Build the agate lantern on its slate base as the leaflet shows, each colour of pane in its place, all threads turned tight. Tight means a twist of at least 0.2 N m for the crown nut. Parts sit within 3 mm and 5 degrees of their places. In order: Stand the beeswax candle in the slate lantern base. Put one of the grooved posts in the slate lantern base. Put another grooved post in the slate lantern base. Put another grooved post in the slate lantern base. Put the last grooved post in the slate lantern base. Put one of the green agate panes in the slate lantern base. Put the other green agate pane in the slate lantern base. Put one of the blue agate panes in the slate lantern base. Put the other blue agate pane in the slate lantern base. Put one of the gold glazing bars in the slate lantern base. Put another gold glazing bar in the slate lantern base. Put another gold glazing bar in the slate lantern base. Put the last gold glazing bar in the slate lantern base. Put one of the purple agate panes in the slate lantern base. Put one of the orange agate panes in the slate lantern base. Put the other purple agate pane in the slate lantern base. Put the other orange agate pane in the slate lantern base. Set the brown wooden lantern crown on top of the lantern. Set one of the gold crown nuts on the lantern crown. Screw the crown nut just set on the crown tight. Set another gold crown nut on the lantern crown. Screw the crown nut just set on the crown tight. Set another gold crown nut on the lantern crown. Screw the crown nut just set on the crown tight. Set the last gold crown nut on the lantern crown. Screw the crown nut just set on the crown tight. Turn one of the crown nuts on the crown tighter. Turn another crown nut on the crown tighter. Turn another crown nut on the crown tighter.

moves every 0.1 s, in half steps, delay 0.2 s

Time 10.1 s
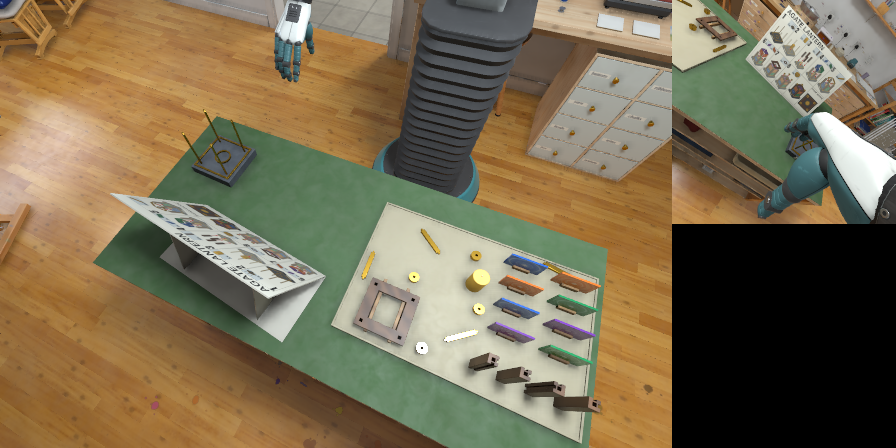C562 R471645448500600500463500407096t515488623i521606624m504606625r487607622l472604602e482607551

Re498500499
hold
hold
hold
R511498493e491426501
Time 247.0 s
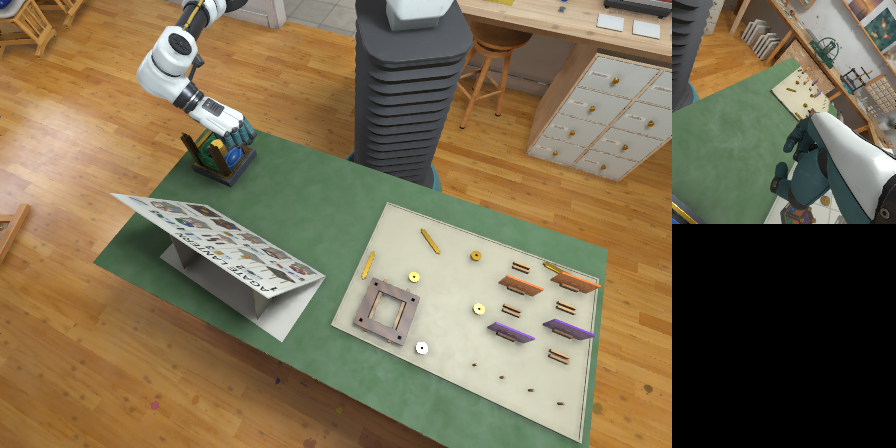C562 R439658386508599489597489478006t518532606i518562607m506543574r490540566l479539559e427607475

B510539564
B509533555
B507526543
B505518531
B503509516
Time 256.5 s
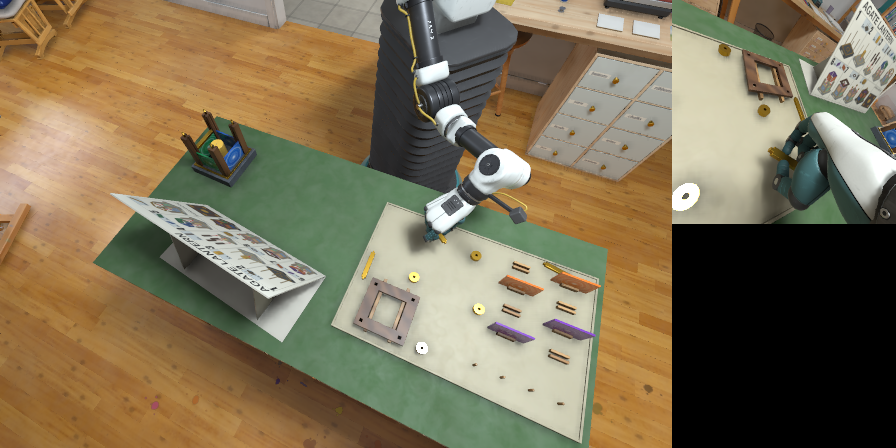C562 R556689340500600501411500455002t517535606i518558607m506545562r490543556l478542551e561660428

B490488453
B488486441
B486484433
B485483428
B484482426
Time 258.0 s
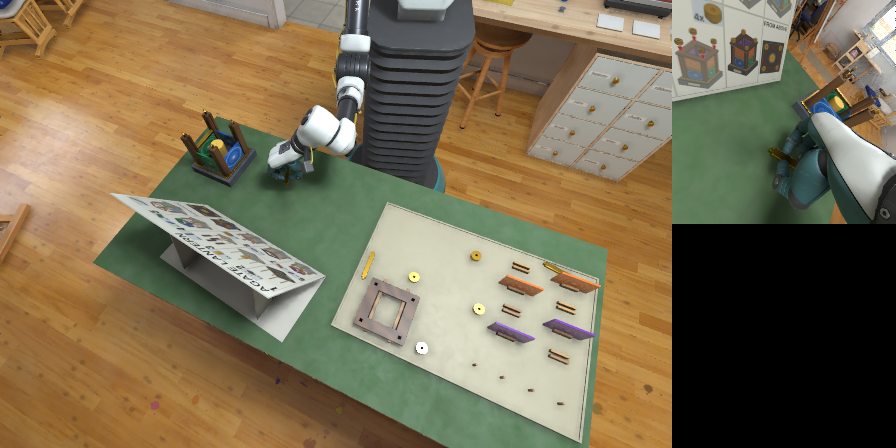C562 R458689386500600500400500507002t517535606i518558607m506545562r490543556l478542551e506659459

hold
hold
hold
hold
R481480509502486501500
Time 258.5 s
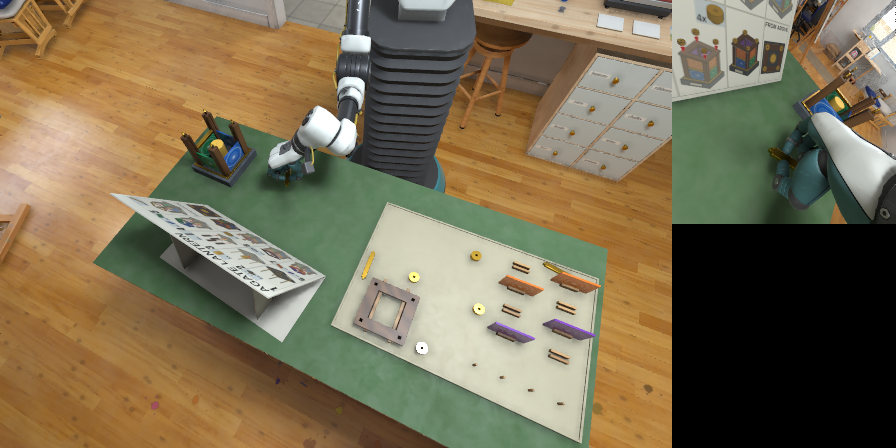C562 R458689385500600500400500507002t517535606i518558607m506545562r490543556l478542551e506660459

R455460516502472501500
R427440526501460502500
R413428530503450503500
R408424533505444504500
R406422532503442503500
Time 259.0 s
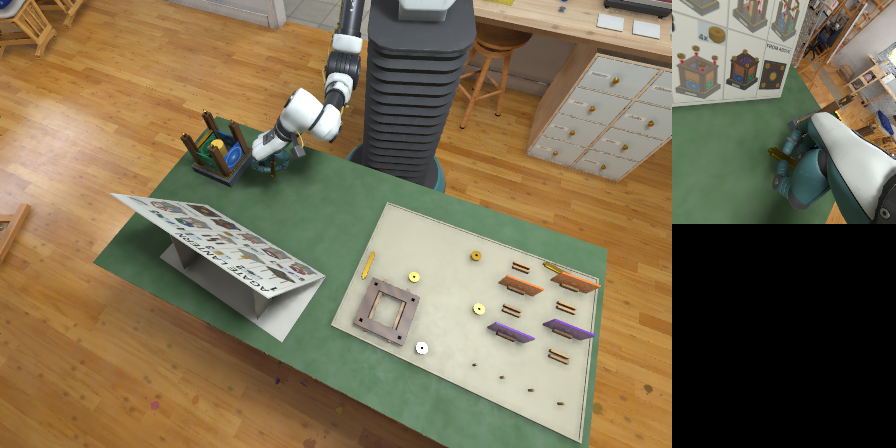C562 R446681389499600501401499484002t517535606i518558607m506545562r490543556l478542551e499661462

R405426531503442505500
R402430533503442505500
R401438535503440505500
R403452537501440504500
R410480533499446504500
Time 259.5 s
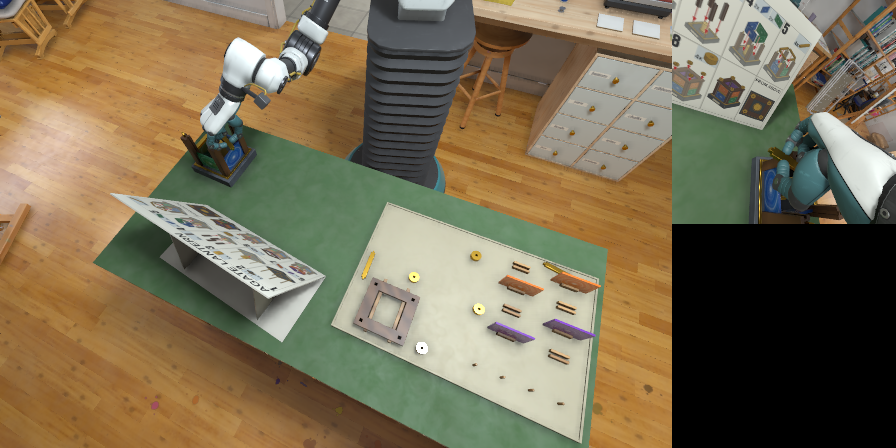C562 R420662397493600503423497436002t517535606i518558607m506545562r490543556l478542551e468655476

R425510527499454504500
R457532516499472502500
R486542506
R499542502
R502530501
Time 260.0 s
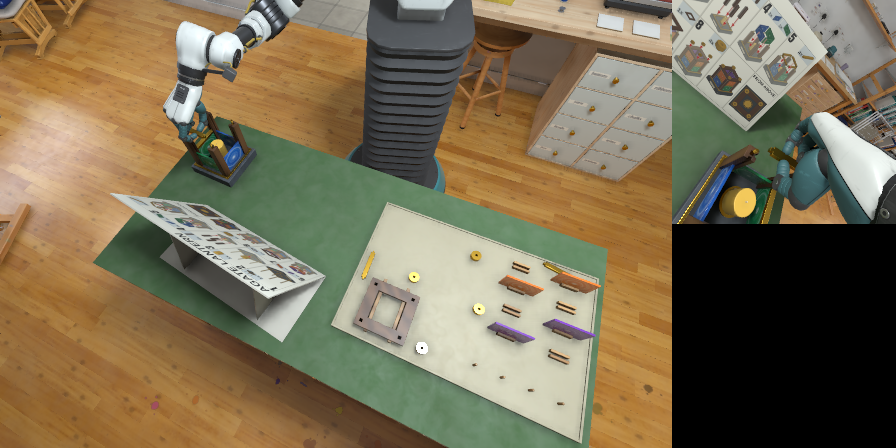C562 R401663403490599501454496411002t517535606i518558607m506545562r490543556l478542551e445640495

R501516502
hold
hold
R504494501
R504494501499500502500
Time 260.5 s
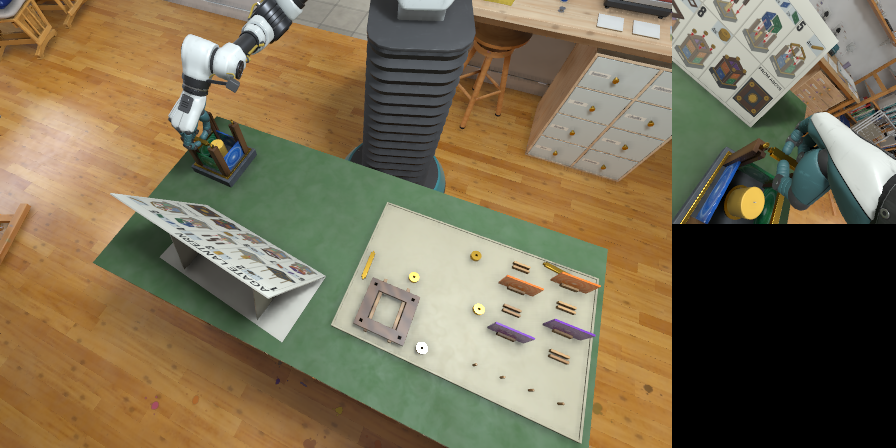C562 R401669403490599501454496411002t517535606i518558607m506545562r490543556l478542551e447642497

R504498501498500501500
R502500499497500503500
R502504501
R504506501
R504502501t501506498
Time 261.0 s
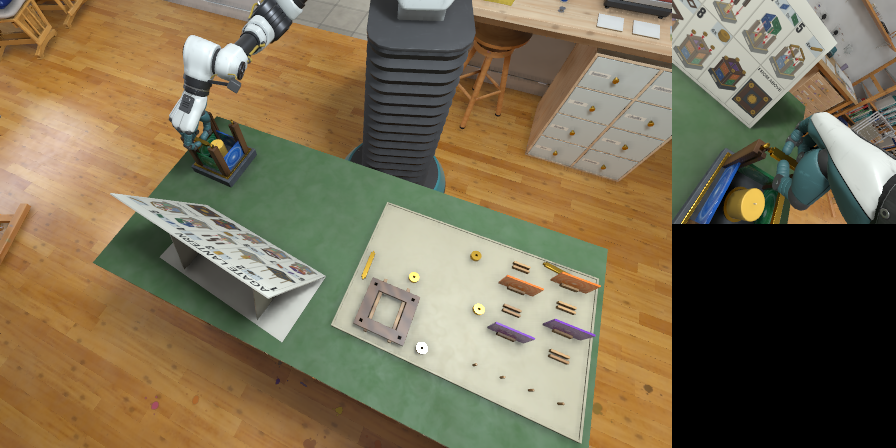C562 R401670403488599499454494412002t517535606i518558607m506545562r490543556l478542551e447643497

R506498500
R504498499497500495500
R502500501494500492500t501507497i502492496
R503494503501500502500
hold
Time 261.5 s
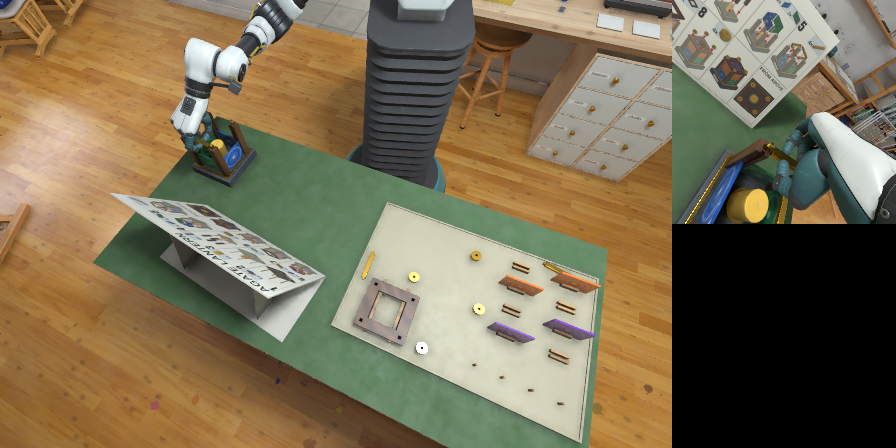C562 R401671403490600498454494412002t517535606i518558607m506545562r490543556l478542551e447643498

hold
hold
hold
hold
R504488501
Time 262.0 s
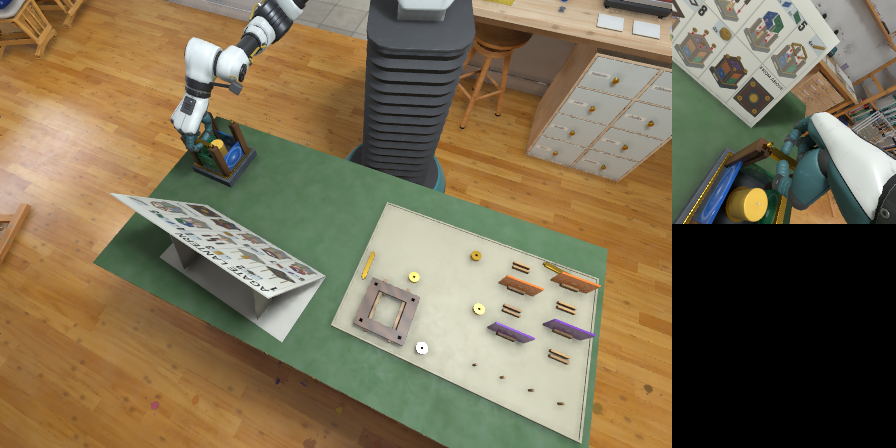C562 R401671403488599499454494412001t517535606i520557608m506545562r490543556l478542551e447643498

R502482501
R502482501502502501500
R501490502504504501500
hold
hold
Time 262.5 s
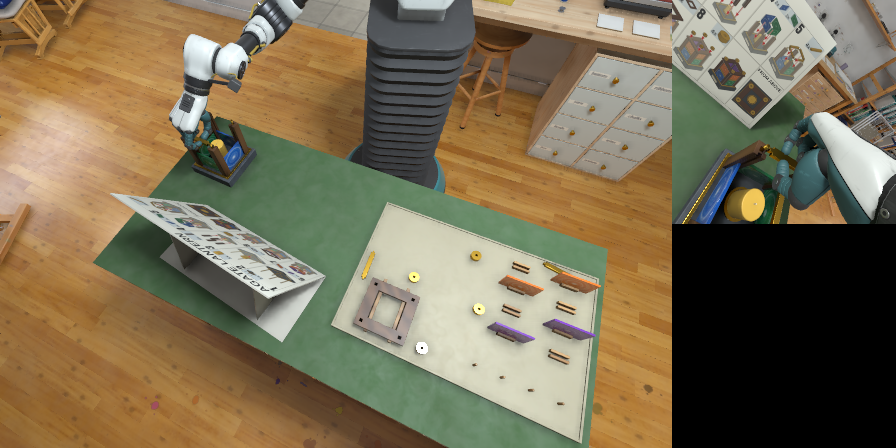C562 R401669403488599500453495412001t518535606i520557608m506545562r490543556l478542551e447643497

hold
hold
R502498501
R499500502
R499504502499500502500
R501506502
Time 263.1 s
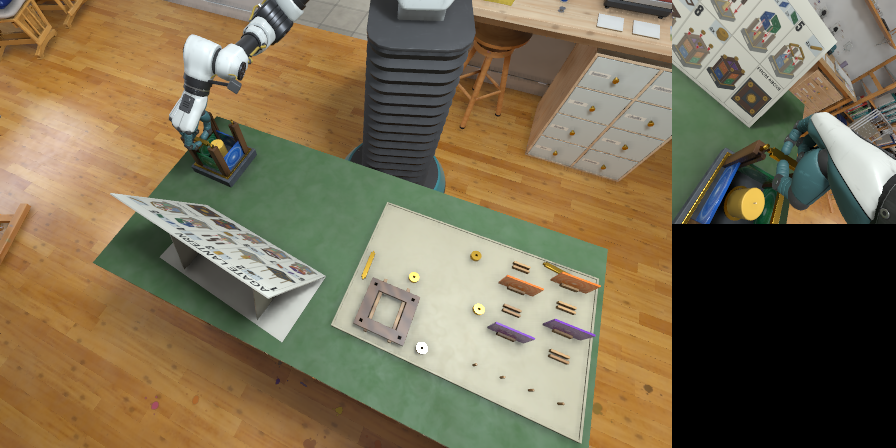C562 R401669403488599501452495412001t518535606i520557608m506545562r490543556l478542551e447643496

R504504501
R506498500
R506498500
R504498499497498495500
R502498501
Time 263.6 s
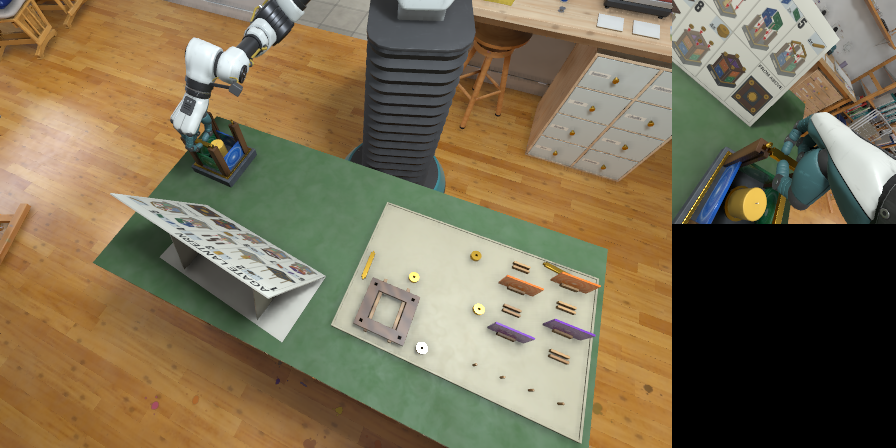C562 R401671403487599501452495412001t518535606i520557608m506545562r490543556l478542551e448644496

R503496503499504498500
R503498503499504498500
R502498501499498498500
hold
R502496501500502500500
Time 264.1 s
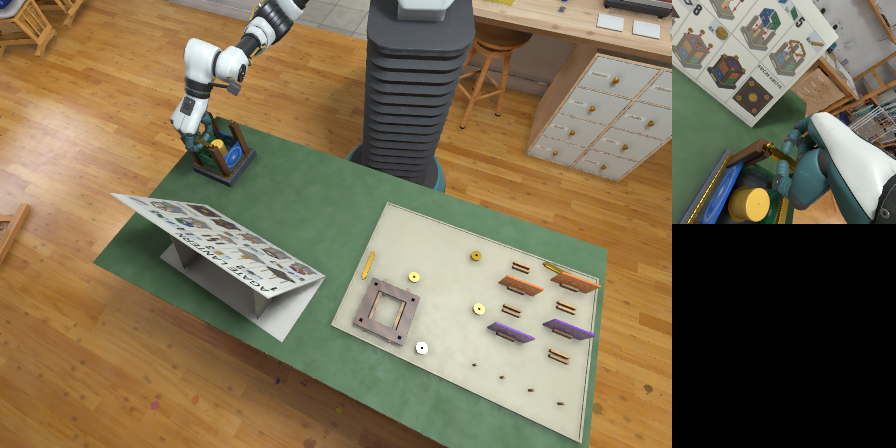C562 R401672403491600499451495413001t517535606i520557608m506545562r490543556l478542551e447643497

R503496503498504499500
R501498502497502497500
R501498502499498498500
R502498501499498498500t502507497
R502496501
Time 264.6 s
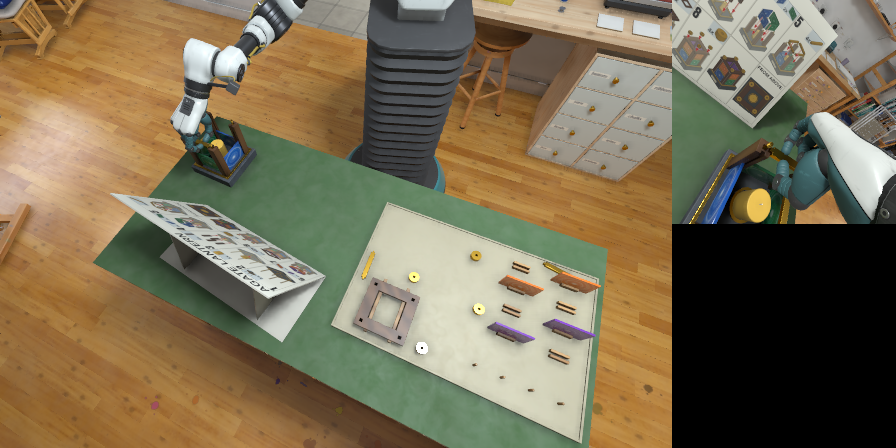C562 R401672403493600498451495413001t517535606i520557608m506545562r490543556l478542551e447643498

hold
hold
R504514501503500505500
R502534501506498508500
R502544501509498505500
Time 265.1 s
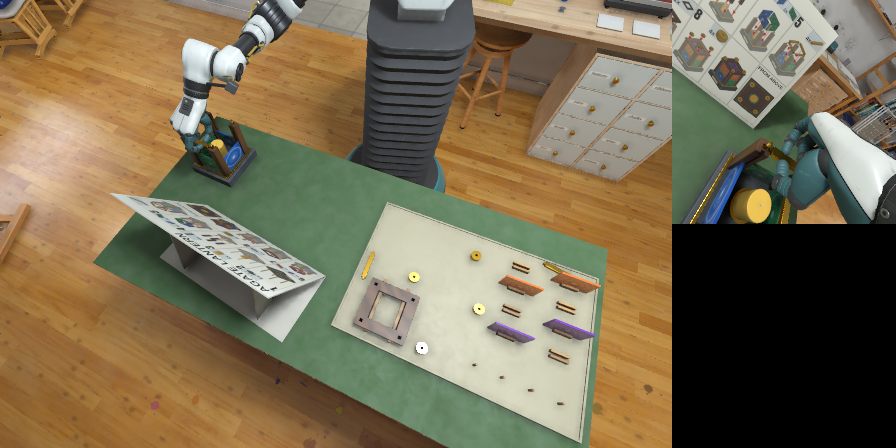C562 R401672403493600498452495413002t518535606i520557608m506545562r490543556l478542551e446642498

R502540499509500499500
R502534501512500495500
R502524501512500493500
R502510501510500495500
hold
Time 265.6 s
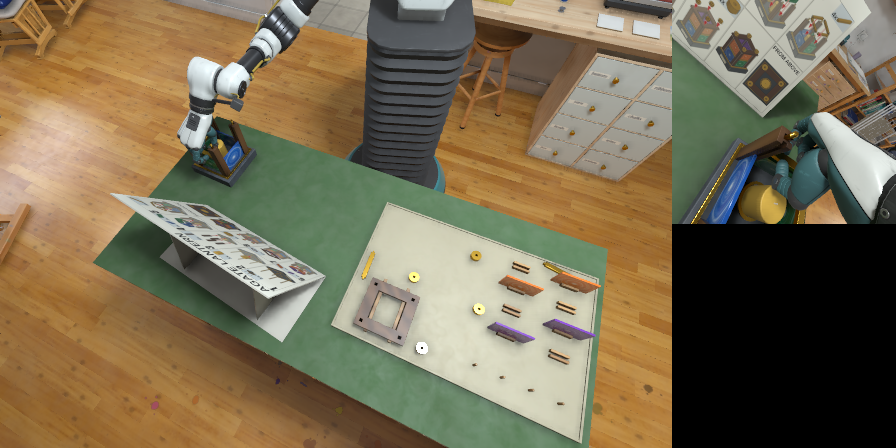C562 R401684403493600507453503412002t518535606i520557608m506545562r490543556l478542551e452648493

hold
hold
hold
R502496501
R502500501
